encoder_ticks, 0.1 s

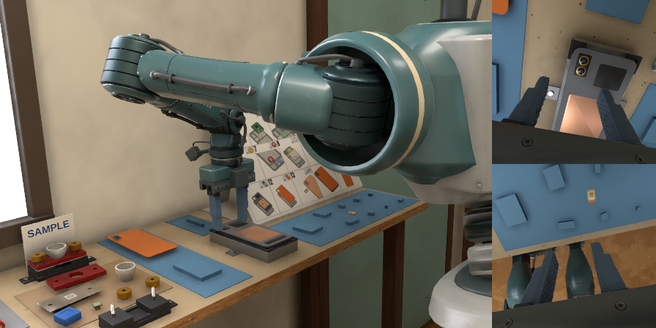R joints 101 54 -97 135 -84 87 -99, 315 -176 141, 0 0 -100, -1 -100 0, 40. L joints 102 28 -117 103 -84 67 -108, 433 100 54, 0 -1 -100, 0 -100 1, 58. Torso joints 354. Base. Camera -340 779 415, 71 -67 -23, -69 -72 -4
3200,2660,944,3579,1097,3039,916,40,3208,2366,719,3225,1094,2810,818,58,354,0,0,2048

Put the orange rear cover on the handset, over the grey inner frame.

3199,2660,943,3579,1096,3038,916,40,3195,2396,727,3133,1118,2828,696,82,354,0,0,2048
